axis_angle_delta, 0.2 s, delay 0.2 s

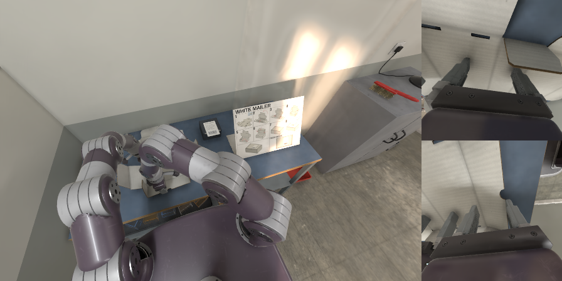R 377 112 47, 9 0 -100, -100 -5 -9, 60. L 548 147 18, 1 -27 -96, 100 4 0, 93. Base. Head -18 53. Camera 8 -22 831, 57 -19 -80, -31 -95 0

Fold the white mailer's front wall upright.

right position: 0.3 -5.9 -1.4; rotation: -0.02 -0.67 -0.74 0.3; gripper: 6.0
left position: -0.7 -0.2 -1.6; rotation: -0.16 0.78 -0.60 1.4; gripper: 9.4
base: 0.0 0.0 0.0
